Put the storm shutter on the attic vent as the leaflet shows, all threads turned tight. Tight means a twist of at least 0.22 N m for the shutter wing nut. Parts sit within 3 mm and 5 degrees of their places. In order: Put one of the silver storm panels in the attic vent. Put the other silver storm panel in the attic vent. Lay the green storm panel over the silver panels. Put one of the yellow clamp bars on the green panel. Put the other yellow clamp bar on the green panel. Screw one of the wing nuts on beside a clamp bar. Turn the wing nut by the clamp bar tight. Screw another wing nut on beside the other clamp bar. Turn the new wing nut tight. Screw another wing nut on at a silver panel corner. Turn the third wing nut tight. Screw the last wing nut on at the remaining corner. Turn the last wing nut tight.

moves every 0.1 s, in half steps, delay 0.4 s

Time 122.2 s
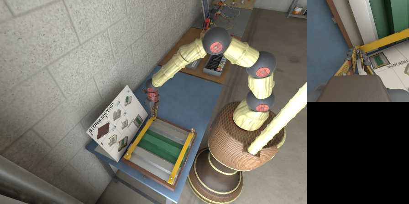C548 R492729429500600500414500449013e563584412

R502496501500620500500
R502496501500620500500
R502496501500620500500
R503496499500620500500
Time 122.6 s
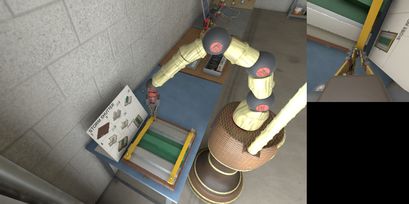C548 R492729430500600500406500533013e563584412

R503496499500620500500
R503496499500618500500
R503496499499618502500
R503496499499620502500
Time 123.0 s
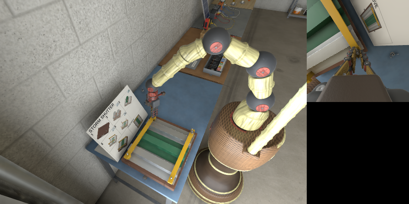C548 R492729430500600500464500593013e563584412

R503496499499620502500
R503496499500620500500
R503496499500620500500
R503496499499620502500
